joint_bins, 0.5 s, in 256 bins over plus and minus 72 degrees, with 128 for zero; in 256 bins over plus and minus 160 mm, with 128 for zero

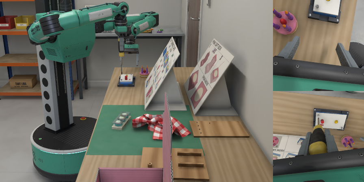R joints 106 28 -88 96 105 -99 -161, 570 -86 214, 0 -1 -100, -77 64 -1, 29. L joints 94 52 -97 133 74 -59 31, 473 107 69, 28 -41 -87, -82 -58 0, 86. Torso joints 468. Base. Camera 1679 -1422 582, -57 75 -34, 80 60 -1

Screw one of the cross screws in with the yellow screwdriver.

126 128 126 130 126 131 129 2 128 128 128 128 128 128 128 200 128 128 128 128
